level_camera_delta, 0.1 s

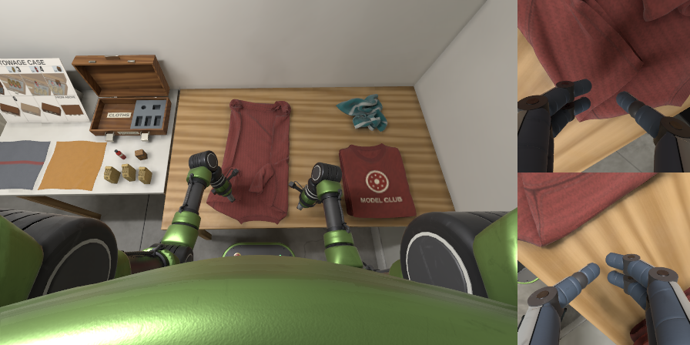R 184 938 265, 0 98 21, 49 -18 85, 7, tips 0 -13 146, 12 11 146, -12 11 146. L -140 949 293, 0 100 8, 67 6 -74, 28, tips 0 23 145, 12 -22 147, -12 -22 147. Base. Head 0 68. Camera 1021, 0 93 38, 100 0 0

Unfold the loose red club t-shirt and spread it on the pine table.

R500500500500500500501t500500500i500501500m500500500 L523513508495495499501t500500500i500500500m500500500
